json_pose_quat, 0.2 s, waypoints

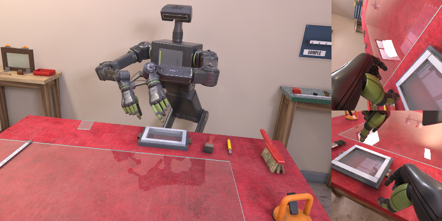R 516 62 71, -21 42 -88, 89 46 1, 18, tips 15 24 125, 15 70 125, 7 43 74, -10 40 66, -21 39 59. L 596 236 132, -18 47 -86, -93 -38 -2, 42, tips 18 -8 124, 15 -86 126, 6 -44 74, -10 -40 66, -21 -39 60. Base. Camera 1627 775 593, -83 -43 -35, -48 88 7
{"right": {"position": [0.516, 0.062, 0.071], "rotation": [0.205, -0.502, -0.830, -0.130], "gripper": 0.018, "thumb": [0.015, 0.024, 0.125], "index": [0.015, 0.070, 0.125], "middle": [0.007, 0.043, 0.074], "ring": [-0.010, 0.040, 0.066], "little": [-0.021, 0.039, 0.059]}, "left": {"position": [0.596, 0.236, 0.132], "rotation": [0.153, -0.803, 0.536, 0.212], "gripper": 0.042, "thumb": [0.018, -0.008, 0.124], "index": [0.015, -0.086, 0.126], "middle": [0.006, -0.044, 0.074], "ring": [-0.010, -0.040, 0.066], "little": [-0.021, -0.039, 0.060]}, "base": [0.000, 0.000, 0.000]}

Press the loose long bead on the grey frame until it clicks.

{"right": {"position": [0.517, 0.063, 0.071], "rotation": [0.206, -0.503, -0.830, -0.129], "gripper": 0.017, "index": [0.015, 0.069, 0.125], "middle": [0.006, 0.043, 0.073]}, "left": {"position": [0.588, 0.231, 0.147], "rotation": [0.152, -0.801, 0.537, 0.219], "thumb": [0.015, -0.008, 0.124], "middle": [0.006, -0.044, 0.075]}}
